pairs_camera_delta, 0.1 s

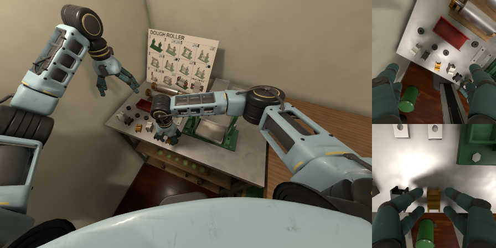R -81 69 594, 0 56 83, 94 29 -20, 34, tips 19 -25 131, 19 25 131, -19 25 131, -19 -25 131. L -271 -144 510, 0 56 83, 99 -11 8, 112, tips 19 66 131, 19 -66 131, -19 -66 131, -19 66 131. Base. Head -8 56. Camera 559, 0 -56 -83

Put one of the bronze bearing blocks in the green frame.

R: position x=+0 y=+1 z=+1 rotation rx=+0.1 ry=-0.1 rz=+0.0 grip=-1 thumb thumb_x=+0 thumb_y=-1 thumb_z=+0 index index_x=+0 index_y=+0 index_z=+0 middle middle_x=+0 middle_y=+1 middle_z=+0 ring ring_x=+0 ring_y=+0 ring_z=+0 | L: ring ring_x=+0 ring_y=+0 ring_z=+0 | base forward=+0 left=+0 turn_left=+0.0
